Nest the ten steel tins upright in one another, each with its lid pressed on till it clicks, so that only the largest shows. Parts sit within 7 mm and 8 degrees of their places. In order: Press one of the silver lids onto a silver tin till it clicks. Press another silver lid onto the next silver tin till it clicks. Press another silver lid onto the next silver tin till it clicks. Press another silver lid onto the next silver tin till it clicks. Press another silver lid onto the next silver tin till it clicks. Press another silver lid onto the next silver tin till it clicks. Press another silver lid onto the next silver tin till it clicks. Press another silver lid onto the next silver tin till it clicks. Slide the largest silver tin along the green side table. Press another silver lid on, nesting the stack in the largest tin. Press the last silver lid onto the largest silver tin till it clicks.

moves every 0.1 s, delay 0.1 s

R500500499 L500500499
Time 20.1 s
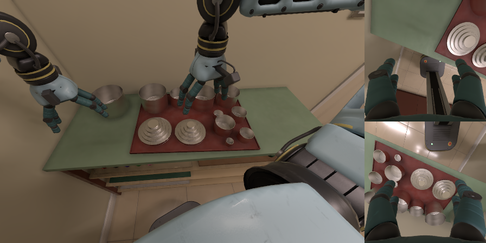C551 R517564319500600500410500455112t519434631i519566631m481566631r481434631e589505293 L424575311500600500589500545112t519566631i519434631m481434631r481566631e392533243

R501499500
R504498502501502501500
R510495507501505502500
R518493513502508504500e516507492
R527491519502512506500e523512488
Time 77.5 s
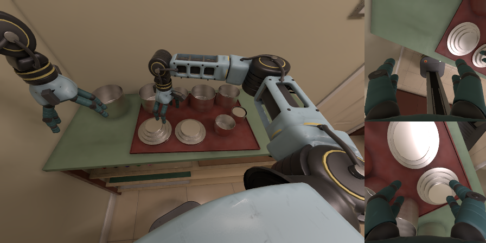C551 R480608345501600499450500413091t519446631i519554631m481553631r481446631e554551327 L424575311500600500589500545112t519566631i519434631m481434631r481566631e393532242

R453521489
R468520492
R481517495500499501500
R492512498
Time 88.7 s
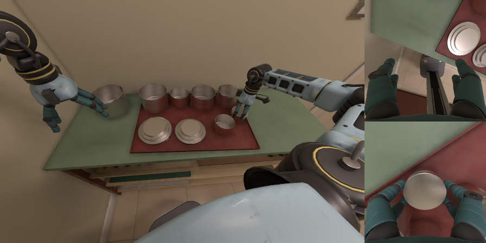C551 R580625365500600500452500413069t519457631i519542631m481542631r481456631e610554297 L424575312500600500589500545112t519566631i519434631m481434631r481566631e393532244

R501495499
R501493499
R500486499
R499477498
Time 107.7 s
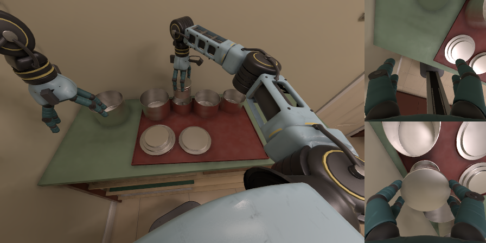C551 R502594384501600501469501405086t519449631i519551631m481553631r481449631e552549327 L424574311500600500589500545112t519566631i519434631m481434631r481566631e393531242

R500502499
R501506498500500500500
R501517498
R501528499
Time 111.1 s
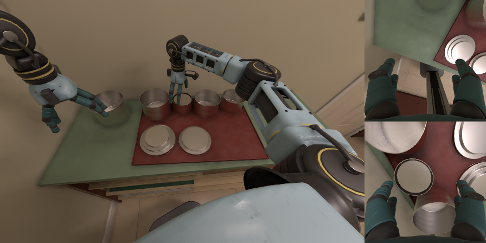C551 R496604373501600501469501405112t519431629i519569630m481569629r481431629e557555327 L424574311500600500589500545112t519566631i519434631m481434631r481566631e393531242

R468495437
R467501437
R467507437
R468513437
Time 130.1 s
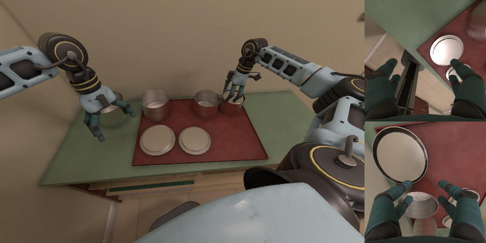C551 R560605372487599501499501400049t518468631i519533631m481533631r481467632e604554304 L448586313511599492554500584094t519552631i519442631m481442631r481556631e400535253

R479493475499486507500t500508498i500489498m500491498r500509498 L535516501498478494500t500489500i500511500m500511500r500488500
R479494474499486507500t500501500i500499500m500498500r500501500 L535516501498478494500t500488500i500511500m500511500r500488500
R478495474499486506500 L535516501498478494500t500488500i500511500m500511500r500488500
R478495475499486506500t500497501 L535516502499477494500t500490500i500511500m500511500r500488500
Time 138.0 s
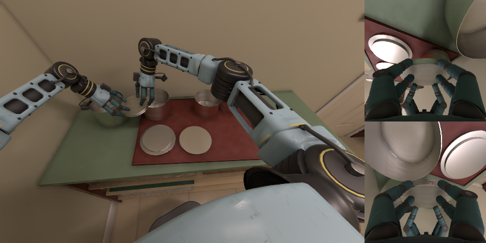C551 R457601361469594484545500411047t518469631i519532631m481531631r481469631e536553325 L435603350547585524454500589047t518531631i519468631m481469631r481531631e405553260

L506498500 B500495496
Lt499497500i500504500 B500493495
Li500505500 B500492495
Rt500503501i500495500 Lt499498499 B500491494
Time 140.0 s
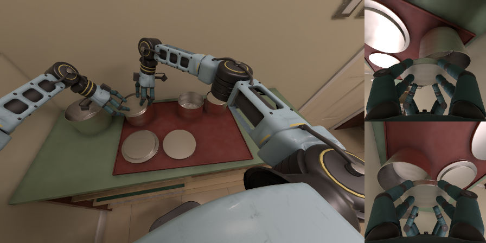C551 R457601361469594484545500411046t519469631i519532631m481531631r481469631e537553325 L435603350547585524454500589046t518531631i519469631m481469631r481531631e406553260

B500494496
Ri500493500 B500493495
Ri500493500 B500492494
Ri500493499 B500491493
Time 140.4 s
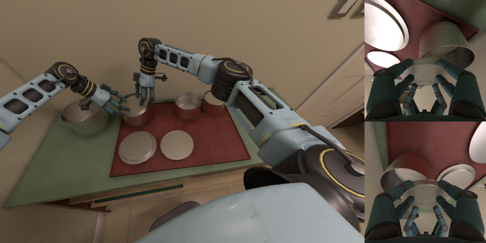C551 R457601361468594484545500411046t519469631i519532631m481531631r481469631e537553325 L435603350547585524454500589046t518531631i519469631m481469631r481531631e406553260

Rt498503500 B500490493
Lt499496500i500506499 B499490493
Ri500493499 B499490493
B500489493
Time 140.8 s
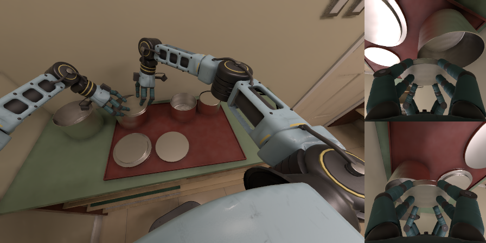C551 R457601361468594484545500411046t518468631i519531631m481531631r481469631e537553325 L435603350547585524454500589046t519531631i519469631m481469631r481531631e406553260

Rt499504499 B500489493
Lt499495499 B500490493
B500491493
R497499495500500501500 B500492494
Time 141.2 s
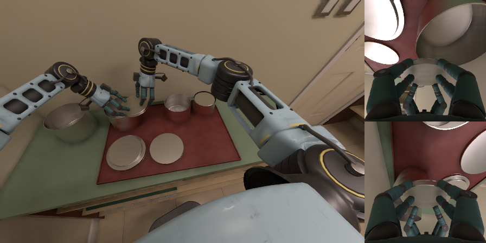C551 R457601361468594484545500411046t518468631i519531631m481531631r481469631e537553325 L435603350547585524454500589046t518531631i519469631m481469631r481531631e405552260

B499493495
B499494496
B500495497
Ri500493499 B500497498
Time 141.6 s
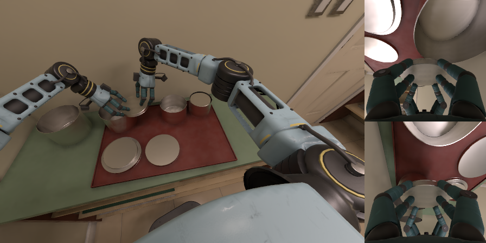C551 R457601361469594484545500411046t518469631i519531631m481531631r481469631e537553325 L435603350547585524454500589046t518531631i519469631m481469631r481531631e405553260

Rt500505500
B500499499
Lt500496500i500507499 B500498498
B500497498
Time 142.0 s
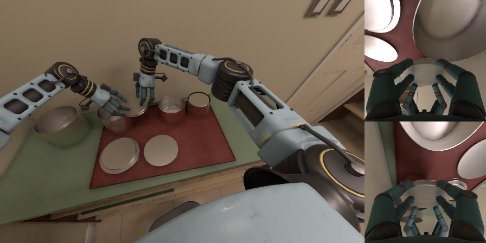C551 R457601361469594484545500411046t519469631i519531631m481531631r481469631e537553325 L435603350547585524454500589046t518531631i519469631m481469631r481531631e406553260

B500496497
B500494496
B500492494
R497499496i500492500 Lt499496499 B500491494
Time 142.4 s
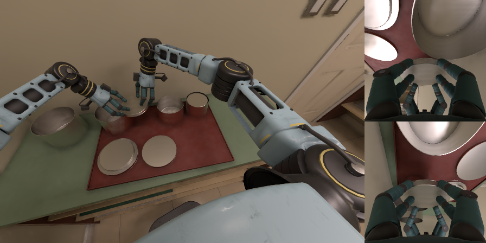C551 R457601361469594484545500411046t519469631i519531631m481531631r481469631e537553325 L435603350547585524455500589046t519531631i519469631m481469631r481531631e406553260

B500490493
B499490493
Ri500492499 B499490493
B500490493
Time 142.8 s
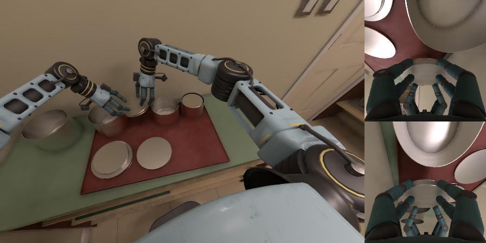C551 R457601361469594484545500411046t519469631i519531632m481531631r481469631e537553325 L435603350547585524455500589046t519531631i519469631m481469631r481531631e406553260

Lt499496500 B500490493
B500490493
B500491494
B500493494
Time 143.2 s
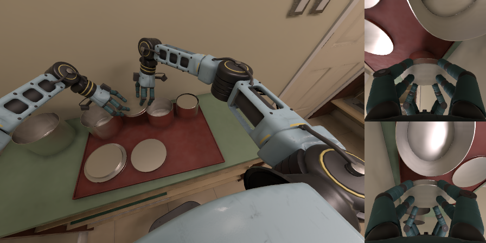C551 R457601361469594484545500411046t519469631i519531631m481531631r481469631e537553325 L435603350547585524455500589046t519531631i519469631m481469631r481531631e406553260

B499494495
B499495497
Rt499504500 B500496498
hold
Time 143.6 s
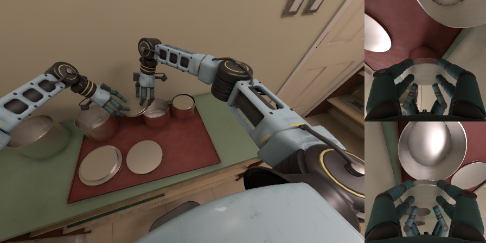C551 R457601361469594484545500411046t519469631i519531631m481531631r481469631e536553325 L435603350547585524455500589046t519531631i519469631m481469631r481531631e405553260

Rt499504499i500492498
B500499499
Lt499495500 B500497498
Li500507500 B500496497
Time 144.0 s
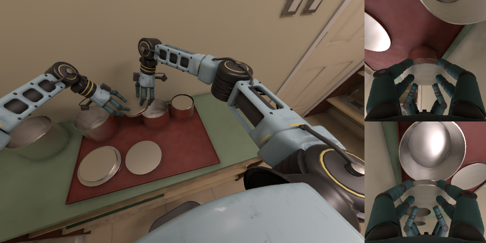C551 R457601361469594484545500411046t519469631i519531631m481531631r481469631e537553325 L435603350547585524454500589046t519531631i519469631m481469631r481531631e406553260

B500495496
Ri500492499 Lt498495499 B500493495
Rt499505500 B499492495
B499491494
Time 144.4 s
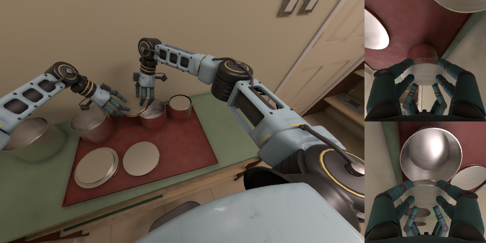C551 R457601361469594484545500411046t519469631i519531631m481531631r481469631e537553325 L435603350547585524454500589046t518531631i519469631m481469631r481531631e406553260

Lt499495499 B500491493
B500490493
B500490493
Li500507499 B500490493
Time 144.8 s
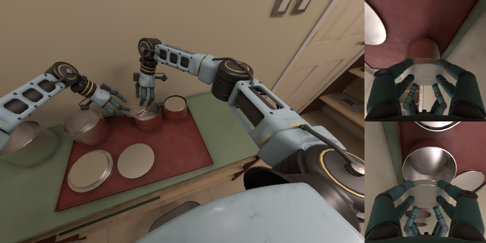C551 R457601361469594485545500411046t519469631i519531631m481531631r481469631e537553325 L435603350547585524454500589046t518531631i519469631m481469631r481531631e406553260

B500490493
B499489493
B499489493
B500490493
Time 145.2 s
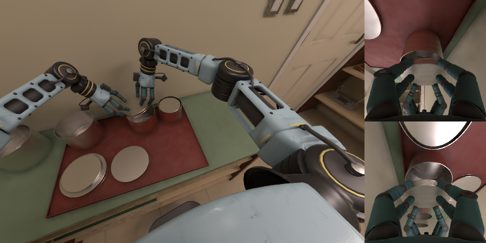C551 R457601361469594485545500411046t519469631i519531631m481531631r481469631e538553325 L435603350547585524454500589046t518531631i519469631m481469631r481531631e406553260

Ri500491500 B500491493
Rt499504499 B500492494
Li500506498 B500493495
Ri500491499 B500494496
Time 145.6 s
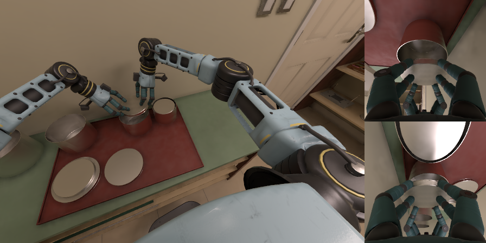C551 R457601361469594484545500411046t518469631i519531632m481531631r481469631e537553325 L435603350547585524454500589046t518531631i519469631m481469631r481531631e405553260

B499496497
B499497497
hold
B500499499
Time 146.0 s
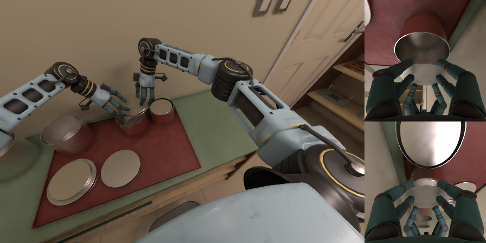C551 R457601361469594484545500411046t518469631i519531632m481531631r481469631e536553325 L435603350547585524454500589046t518531631i519469630m481469631r481531631e405553260

Lt500495500i500507500 B500499500
Ri500491498 B500497499
Rt499504500 B500496497
B500495496
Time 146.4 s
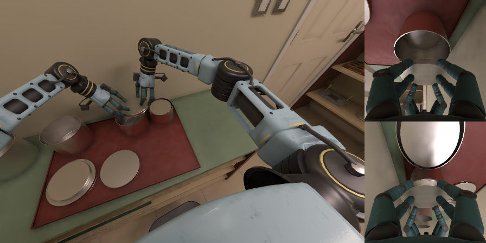C551 R457601361469594484545500411046t518469631i519531631m481531631r481469631e537553325 L435603350547585524454500589045t519531631i519469631m481469631r481531631e406553260

B500494496
B500492495
Lt499495499 B500491494
B500491493
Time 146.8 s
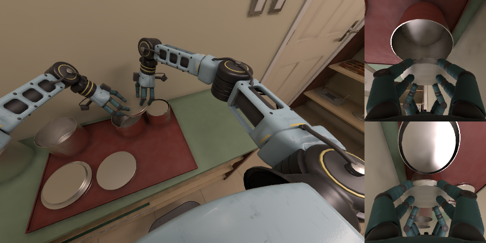C551 R457601361469594484545500411046t518468631i519530631m481531631r481469631e537553325 L435603350547585524454500589045t519531631i519469631m481469631r481531631e406553260

B500490493
Lt498495499 B500490493
Rt499505499i500492499 B499490493
Rt499506499 B499490492
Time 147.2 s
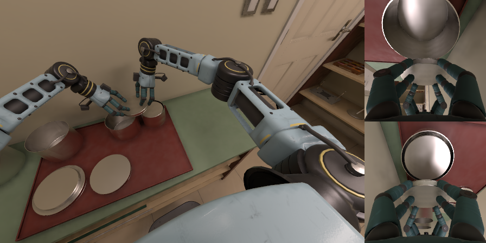C551 R457601361469594484545500411046t518468631i519531631m481531631r481469631e537553325 L435603350547585524454500589045t519531631i519469631m481469631r481531631e406553260

B500489492
B500490493
Rt500505500 B500491494
B500492494
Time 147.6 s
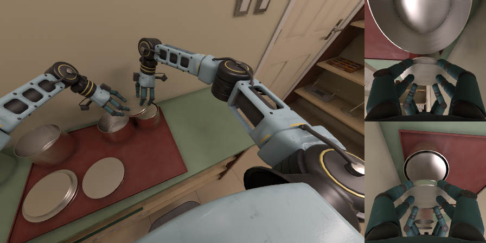C551 R457601361469594485545500411046t518469631i519531631m481531631r481469631e537553325 L434603350547585524454500589046t518531631i519469631m481469631r481531631e405553260

Lt499496500 B500493495
B499494496
B499495497
Lt499495500 B500496497
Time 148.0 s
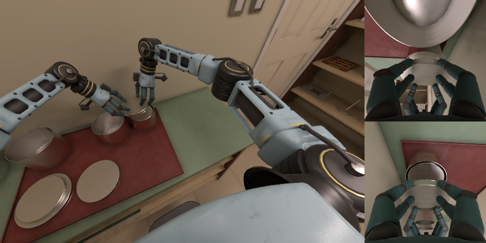C551 R457601361469594485545500411046t519469631i519531631m481531631r481469631e537553325 L435603350547585524454500589046t518531631i519469631m481469631r481531631e405553260

hold
B500498498
Lt499495499 B500494496
Rt499504499 B500489493
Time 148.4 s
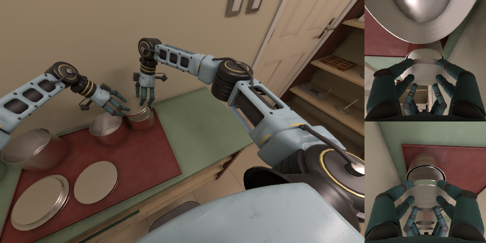C551 R457601361469594484545500411046t519469631i519531631m481531631r481469631e538553325 L435603350547585524454500589045t518531632i519469631m481469631r481531631e406553260

Li500506499 B500491494
R500500497499500502500
hold
hold
